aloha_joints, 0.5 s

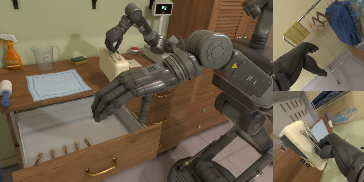R joints 76 52 -31 89 51 -105 -10, 536 -441 437, -7 -38 -92, 96 23 -17, 0, tips 16 43 124, 22 51 124, 4 50 125, -12 54 121, -28 50 109. L joints 104 27 -60 46 61 -64 10, 752 267 548, 34 -3 -94, -94 10 -34, 92, tips 15 7 124, 21 -100 125, 4 -101 125, -12 -101 122, -28 -100 104. Torso joints 252. Camera 884 604 814, -38 -78 -49, -92 39 9
[1.811, 0.474, -1.052, 0.808, 1.072, -1.115, 0.176, 0.96, 0.015, 0.007, 0.124, 0.021, -0.100, 0.125, 0.004, -0.101, 0.125, -0.012, -0.101, 0.122, -0.028, -0.100, 0.104, 1.319, 0.915, -0.544, 1.551, 0.895, -1.836, -0.167, 0.00, 0.016, 0.043, 0.124, 0.022, 0.051, 0.124, 0.004, 0.050, 0.125, -0.012, 0.054, 0.121, -0.028, 0.050, 0.109, 0.252]

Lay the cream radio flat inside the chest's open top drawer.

[1.810, 0.476, -1.052, 0.814, 1.072, -1.116, 0.179, 0.96, 0.015, 0.007, 0.124, 0.021, -0.100, 0.125, 0.004, -0.100, 0.125, -0.013, -0.102, 0.122, -0.028, -0.100, 0.104, 1.545, 0.684, -0.875, 1.465, 0.938, -1.883, 0.044, 0.00, 0.018, 0.070, 0.109, 0.019, 0.033, 0.115, 0.004, 0.045, 0.122, -0.012, 0.049, 0.119, -0.028, 0.050, 0.109, 0.252]
